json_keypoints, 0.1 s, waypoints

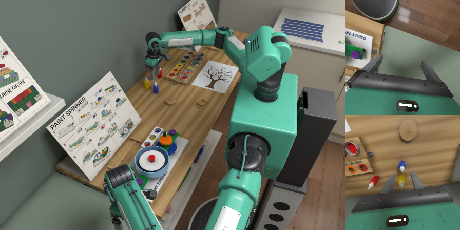R 619 -397 124, 0 0 -100, 15 99 0, 47. L 415 413 137, 0 0 -100, 0 100 0, 110. Base. Camera 117 827 1050, 23 -69 -68, -95 -31 0
{"right": {"points": [618.8, -396.7, 244.0, 614.4, -429.7, 124.0, 624.1, -363.8, 124.0]}, "left": {"points": [414.8, 412.7, 256.7, 414.6, 478.0, 136.9, 414.5, 348.0, 136.5]}, "base": [0.0, 0.0, 0.000]}

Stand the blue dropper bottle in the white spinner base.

{"right": {"points": [619.1, -395.9, 204.0, 614.3, -429.6, 84.2, 624.1, -363.8, 83.8]}, "left": {"points": [414.4, 414.5, 256.0, 414.6, 479.0, 135.8, 414.5, 349.0, 136.3]}, "base": [0.0, 0.8, 0.000]}
